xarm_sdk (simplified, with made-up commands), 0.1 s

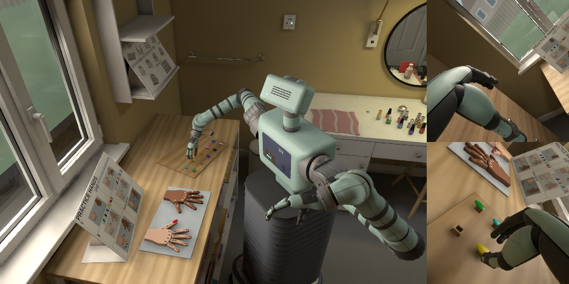R 249 -529 828, 3 1 -100, 87 49 3, 27, tips 13 20 105, 18 58 106, 3 59 105. L 355 363 1250, 38 -18 -91, -82 38 -42, 81, tips 13 10 103, 18 -89 104, 3 -90 105. Base. Camera 783 802 1930, -37 -73 -58, -88 47 -3
right.set_servo_cartesian([249.1, -528.7, 827.8, 178.2, 0.1, 119.6])
right.set_gripper_position(280)
right.move_thumb(12.9, 19.7, 104.6)
right.move_index(17.8, 58.5, 105.7)
right.move_middle(3.4, 59.1, 105.0)
left.set_servo_cartesian([354.6, 362.5, 1250.0, -155.1, 0.1, -115.0])
left.set_gripper_position(850)
left.move_thumb(12.8, 10.4, 103.3)
left.move_index(17.8, -89.1, 104.2)
left.move_middle(3.4, -89.5, 105.2)
base.move(0.0, 0.0, 0.0)

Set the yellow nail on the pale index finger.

right.set_servo_cartesian([248.6, -529.1, 811.4, 178.2, 0.2, 119.6])
right.set_gripper_position(288)
right.move_thumb(13.1, 19.1, 104.6)
right.move_index(17.8, 58.8, 105.7)
right.move_middle(3.4, 59.5, 105.0)
left.set_servo_cartesian([354.6, 362.4, 1250.0, -155.2, 0.1, -115.0])
left.move_thumb(12.7, 10.3, 103.3)
left.move_index(17.8, -89.1, 104.3)
